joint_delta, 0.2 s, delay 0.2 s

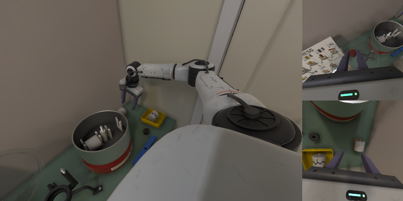R joints 73 69 -80 75 -96 67 -82, 546 -511 118, 28 0 -96, 96 -3 28, 72. L joints 76 29 -57 124 -120 100 56, 471 46 317, 54 -26 -80, -42 -91 0, 28. Torso joints 395. Base. Camera 115 -74 599, 41 -68 -60, -86 -52 0

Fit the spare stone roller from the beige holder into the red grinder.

R500393501372489499475500 L500500501501501500500472 B500500500
